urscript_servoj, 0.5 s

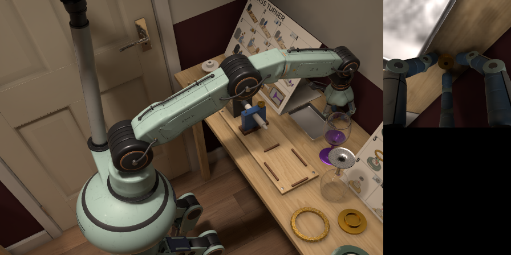R joints 7 54 44 2 67 -12, 672 -77 22, 8 0 -100, 99 9 8, 32, tips 0 -24 147, 21 12 147, -21 12 147. Torso joints 178. Base. Camera -72 -762 1101, 19 63 -75, 90 -42 -13
servoj([0.1155, 0.9442, 0.7674, 0.0345, 1.1611, -0.2144])
rq_move(198)
set_thumb([0.000, -0.024, 0.147])
set_index([0.021, 0.012, 0.147])
set_middle([-0.021, 0.012, 0.147])
set_torso([0.178])
set_base([0.000, 0.000, 0.0000])

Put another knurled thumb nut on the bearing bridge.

servoj([0.1152, 0.9492, 0.7711, 0.0346, 1.1515, -0.2151])
rq_move(243)
set_thumb([0.000, -0.014, 0.145])
set_index([0.011, 0.007, 0.145])
set_middle([-0.012, 0.006, 0.145])
